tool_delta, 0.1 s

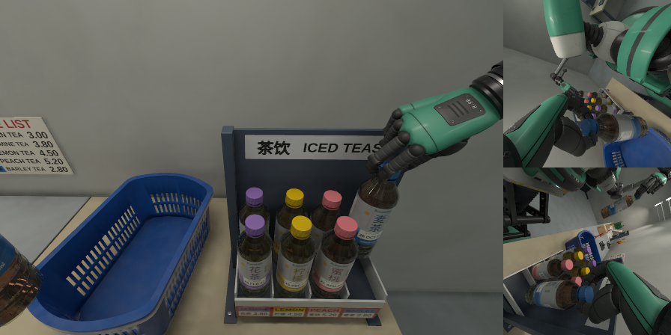R 226 212 291, -13 91 39, -96 -2 -28, 24, tips 15 28 124, 24 67 125, 6 68 125, -10 43 56, -22 42 51. L -244 27 97, 6 91 41, -99 0 13, 25, tips 16 -27 124, 23 -66 125, 7 -66 125, -10 -43 56, -22 -42 51. Base. Head 0 28. Camera 590, 0 58 82, 100 0 0

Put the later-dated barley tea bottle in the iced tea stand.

R503500507500500500485t503532487i498485495m500483493r500500500l500500500 L501500498500500500485t502470489i498516495m499515494r500500500l500500500 B500500500
